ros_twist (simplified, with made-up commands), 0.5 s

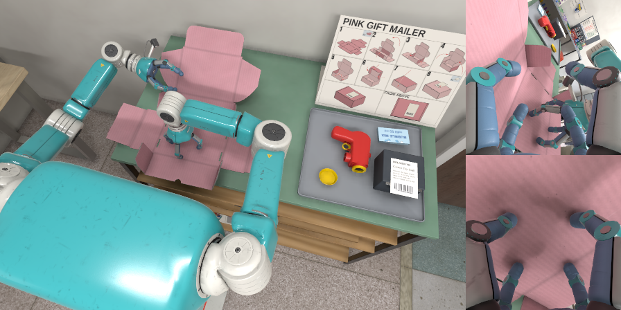R 391 24 835, 0 0 -100, -100 -6 0, 80, tips 0 -47 123, 47 0 123, 0 47 123, -46 0 123. L 551 101 952, -6 -97 -22, 23 -23 95, 65, tips 0 41 123, 41 0 123, 0 -37 123, -41 0 123. Base. Camera -16 -289 1723, 42 15 -90, 29 -96 -2

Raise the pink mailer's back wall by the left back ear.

right_twist: {linear: {x: 0.000, y: 0.000, z: 0.000}, angular: {x: 0.00, y: 0.00, z: 0.00}}
right_gripper: {position: 0.084}
right_thumb: {thumb_x: 0.000, thumb_y: 0.000, thumb_z: 0.000}
right_index: {index_x: 0.000, index_y: 0.000, index_z: 0.000}
right_middle: {middle_x: 0.000, middle_y: 0.000, middle_z: 0.000}
right_ring: {ring_x: -0.004, ring_y: 0.000, ring_z: 0.002}
left_twist: {linear: {x: -0.158, y: -0.001, z: 0.007}, angular: {x: -0.17, y: -0.98, z: -0.09}}
left_gripper: {position: 0.076}
left_thumb: {thumb_x: 0.000, thumb_y: 0.000, thumb_z: 0.000}
left_index: {index_x: 0.000, index_y: 0.000, index_z: 0.000}
left_middle: {middle_x: 0.000, middle_y: -0.011, middle_z: -0.001}
left_ring: {ring_x: 0.000, ring_y: 0.000, ring_z: 0.000}
cmd_vel: {linear: {x: 0.000, y: 0.000}, angular: {z: 0.000}}
